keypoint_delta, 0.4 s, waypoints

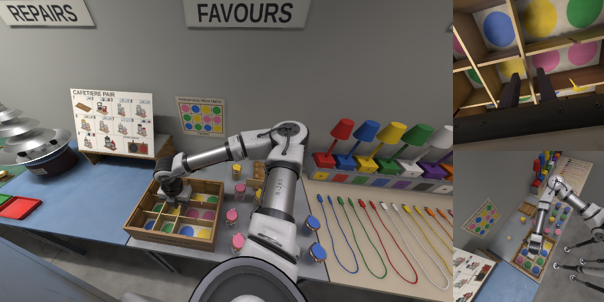R -184 577 304, 0 100 0, 99 0 -14, 28. Base. Camera 1413, 0 67 74, 100 0 0

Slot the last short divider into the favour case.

R530430510495500494505500506 B500500500
